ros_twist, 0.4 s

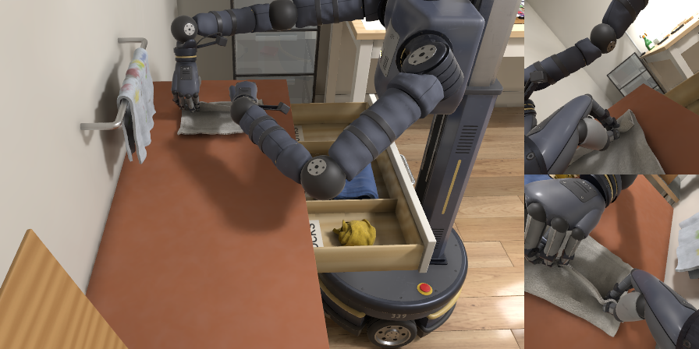R 643 -43 778, 2 -27 -96, -6 96 -27, 0, tips 16 39 125, 22 52 126, 8 51 126, -13 47 121, -28 49 110. L 483 -49 778, 4 -56 -83, -6 83 -56, 0, tips 14 -38 124, 21 -51 126, 5 -50 126, -13 -47 122, -28 -49 110. Base. Camera 406 1213 1550, 2 -77 -63, -100 -3 0

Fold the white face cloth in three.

right_twist: {linear: {x: 0.001, y: 0.006, z: 0.002}, angular: {x: 0.01, y: 0.00, z: 0.00}}
right_gripper: {position: 0.000}
right_thumb: {thumb_x: -0.009, thumb_y: -0.065, thumb_z: 0.041}
right_index: {index_x: 0.004, index_y: 0.051, index_z: 0.025}
right_middle: {middle_x: 0.001, middle_y: 0.035, middle_z: 0.011}
right_ring: {ring_x: -0.001, ring_y: 0.025, ring_z: 0.003}
right_little: {little_x: -0.004, little_y: 0.024, little_z: 0.001}
left_twist: {linear: {x: 0.001, y: 0.005, z: 0.000}, angular: {x: 0.01, y: 0.00, z: -0.01}}
left_gripper: {position: 0.000}
left_thumb: {thumb_x: -0.009, thumb_y: 0.061, thumb_z: 0.038}
left_index: {index_x: 0.005, index_y: -0.053, index_z: 0.024}
left_middle: {middle_x: -0.002, middle_y: -0.041, middle_z: 0.013}
left_ring: {ring_x: -0.002, ring_y: -0.029, ring_z: 0.002}
left_little: {little_x: -0.004, little_y: -0.025, little_z: 0.003}
cmd_vel: {linear: {x: 0.000, y: 0.000}, angular: {z: 0.000}}
